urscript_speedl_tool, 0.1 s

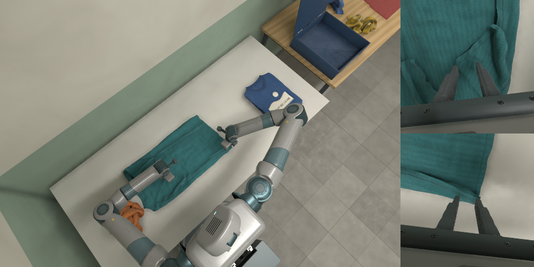R 173 1564 487, 0 100 0, 69 0 73, 37. L -215 1565 289, 0 100 -1, 73 -1 -68, 41. Base. Camera 2425, -1 94 35, 100 1 0

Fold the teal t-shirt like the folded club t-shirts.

speedl(in_tool([0.000, 0.002, 0.055, 0.00, 0.00, 0.10]), a=5) # right
rq_move(182) # right
speedl(in_tool([0.012, 0.015, 0.063, 0.02, 0.07, 0.20]), a=5) # left
rq_move(173) # left
set_base([0.000, 0.000, 0.00])
